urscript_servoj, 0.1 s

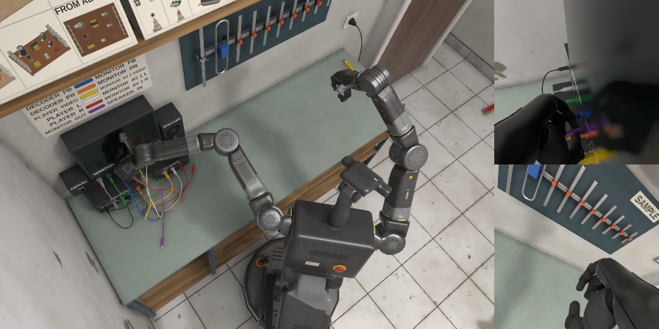R joints 150 -1 -71 44 -83 99 -155, 502 59 528, 0 0 -100, 87 50 0, 8, tips 18 31 106, 18 64 108, 7 43 74, -10 40 66, -22 39 60. L joints 126 35 83 77 -96 -56 35, 240 838 185, 50 22 -84, 73 -63 26, 0, tips 15 -37 105, 19 -58 109, 7 -45 62, -10 -43 56, -22 -42 51. Torso joints 135. Base. Camera -379 324 1604, 45 1 -89, 15 -99 6
servoj([2.6099, -0.0152, -1.2380, 0.7721, -1.4416, 1.7267, -2.7069]) # right
rq_move(234) # right
set_thumb([0.018, 0.031, 0.106]) # right
set_index([0.018, 0.064, 0.108]) # right
set_middle([0.007, 0.043, 0.074]) # right
set_ring([-0.010, 0.040, 0.066]) # right
set_little([-0.022, 0.039, 0.060]) # right
servoj([2.2005, 0.6194, 1.4514, 1.3509, -1.6702, -0.9760, 0.6024]) # left
rq_move(255) # left
set_thumb([0.015, -0.037, 0.105]) # left
set_index([0.019, -0.058, 0.109]) # left
set_middle([0.007, -0.045, 0.062]) # left
set_ring([-0.010, -0.043, 0.056]) # left
set_little([-0.022, -0.042, 0.051]) # left
set_torso([0.135])
set_base([0.000, 0.000, 0.0000])

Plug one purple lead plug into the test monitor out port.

servoj([2.6098, -0.0132, -1.2373, 0.7743, -1.4412, 1.7271, -2.7060]) # right
rq_move(233) # right
set_little([-0.021, 0.039, 0.060]) # right
servoj([2.1990, 0.6172, 1.4519, 1.3499, -1.6707, -0.9772, 0.6019]) # left
set_thumb([0.014, -0.036, 0.105]) # left
set_index([0.019, -0.059, 0.109]) # left
set_little([-0.022, -0.041, 0.051]) # left
